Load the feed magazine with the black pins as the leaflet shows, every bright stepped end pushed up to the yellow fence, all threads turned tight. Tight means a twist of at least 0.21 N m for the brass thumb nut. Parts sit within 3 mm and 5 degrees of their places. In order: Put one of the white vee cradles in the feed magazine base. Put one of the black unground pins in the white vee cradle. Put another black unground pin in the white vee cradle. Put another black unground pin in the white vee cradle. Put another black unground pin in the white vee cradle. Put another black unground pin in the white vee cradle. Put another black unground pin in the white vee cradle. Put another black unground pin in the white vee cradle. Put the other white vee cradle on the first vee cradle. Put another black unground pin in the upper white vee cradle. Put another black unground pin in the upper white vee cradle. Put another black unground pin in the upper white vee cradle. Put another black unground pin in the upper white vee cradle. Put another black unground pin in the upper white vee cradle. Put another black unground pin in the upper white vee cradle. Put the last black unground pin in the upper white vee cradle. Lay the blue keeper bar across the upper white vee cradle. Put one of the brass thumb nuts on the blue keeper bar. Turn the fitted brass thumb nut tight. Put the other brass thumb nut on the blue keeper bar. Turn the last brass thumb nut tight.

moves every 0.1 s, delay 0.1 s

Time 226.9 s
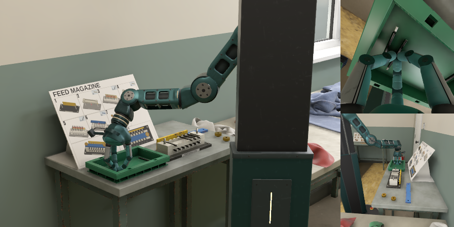C515 R449669696497600497565504576004t500489652i508505651m491505650e526599698

R500477500
R500481500
R500487500
R500493500
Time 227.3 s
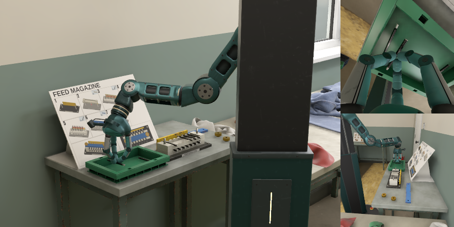C515 R449661696497600497565504576004t500489652i508505651m491505650e527599698

hold
hold
hold
R502497502503496502500
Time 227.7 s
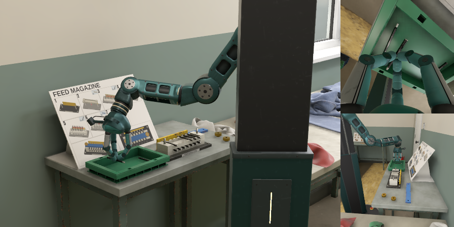C515 R449659696497600497565504576004t500489652i508505651m491505650e527600698

R505494504507491505500
R510489507511485507500
R514485511515480508500
R517484514520475507500
